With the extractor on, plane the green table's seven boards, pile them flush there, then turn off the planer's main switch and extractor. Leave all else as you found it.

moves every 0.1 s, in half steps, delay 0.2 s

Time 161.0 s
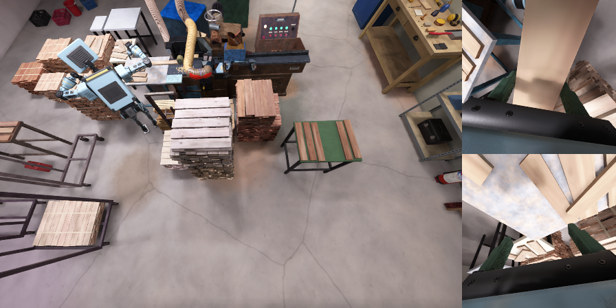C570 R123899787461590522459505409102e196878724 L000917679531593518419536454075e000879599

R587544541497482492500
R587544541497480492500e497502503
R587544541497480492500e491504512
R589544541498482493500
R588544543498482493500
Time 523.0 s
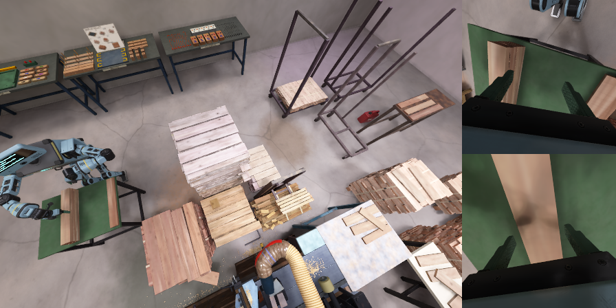C567 R119901261500600500592500540090e047846287 L138888335463591484584540536089e209859398

hold
hold
hold
hold
hold
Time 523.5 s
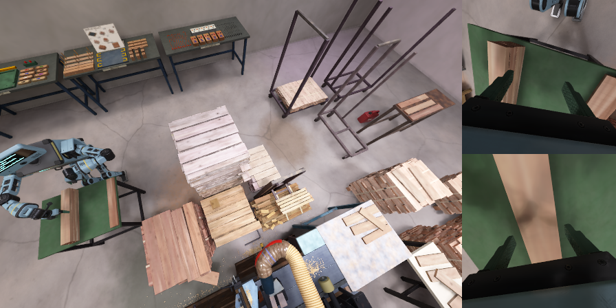C567 R119901261500600500592500540090e047846287 L138888335463591484584540536089e209859398

R480482503494500497520 L524508487498500496506
R456464508489500495500 L547518470495498490500
R438446513483500492500e403448477 L565524457492496485500
R428438518478500491500e396440485 L578528450491498480500
R423432518477500489500e394440493 L586530446492498479500
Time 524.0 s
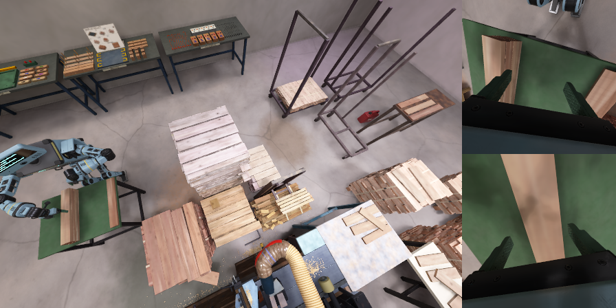C567 R114896262502600494592500540110e035840284 L145890331467593482586537535095e209860399

R423432518478502491500e398452500 L587530445492496479500
R423432518478502491500e403458507 L586530444489496479500
R424432519478500491500 L587530442489496479500
R424432519478500491500 L586530444491496478500
R424432519477500492500e411482518 L586530444491496478500
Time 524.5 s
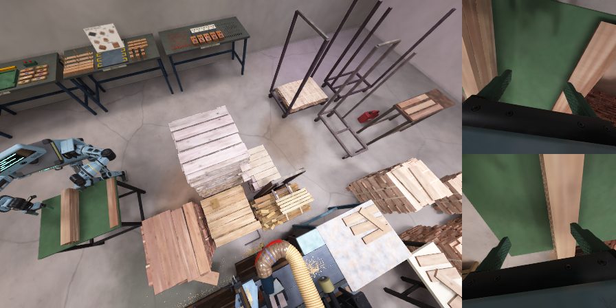C567 R093877268512595473592500539110e007827284 L168898316486595473591524535095e209862398

R423430518477500492500e416496517 L587528442489498479500
R423432518478500491500e420510515 L586528444489498479500
R424432519478500491500e423512518 L585528445489496479500
R427436519480502492500e429500526 L580526447491496480500
R441444513483502495500e443494526 L567520456491498483500
